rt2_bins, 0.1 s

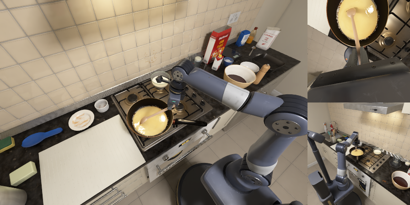R 472 219 244, 8 11 -99, 78 -62 0, 12. Base. Camera 137 483 792, 56 -29 -78, -47 -88 -1

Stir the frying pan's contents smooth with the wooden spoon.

0 129 117 128 128 128 128 255 128 128 128
